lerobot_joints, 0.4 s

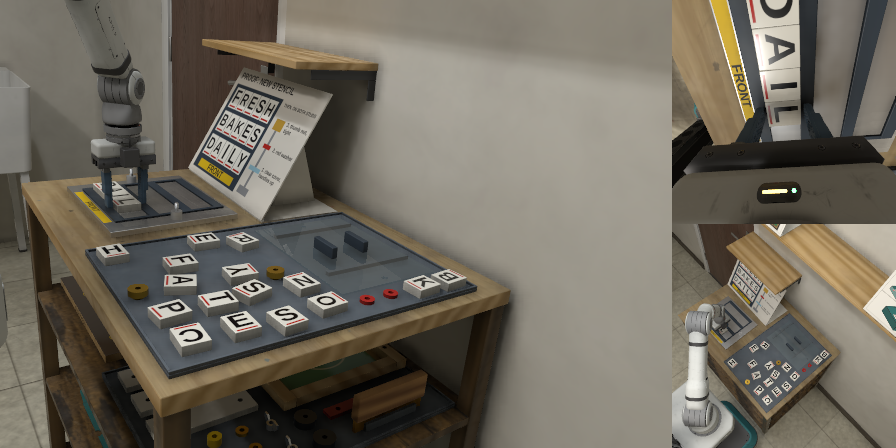R joints -42 47 99 0 34 -46, 470 375 35, 0 0 -100, 100 -2 0, 56. Torso joints 546. Base. Camera 72 -747 434, 61 71 -35, 78 -62 9
{"j1.pos": -42.5, "j2.pos": 46.5, "j3.pos": 99.5, "j4.pos": -0.2, "j5.pos": 33.8, "j6.pos": -46.0, "grip.pos": 51, "t1.pos": 546.0, "forward.pos": 0.0, "left.pos": 0.0, "turn_left.pos": 0.0}

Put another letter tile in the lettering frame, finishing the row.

{"j1.pos": -41.3, "j2.pos": 42.6, "j3.pos": 101.4, "j4.pos": -0.2, "j5.pos": 35.8, "j6.pos": -47.2, "grip.pos": 51, "t1.pos": 546.1, "forward.pos": 0.0, "left.pos": 0.0, "turn_left.pos": 0.0}
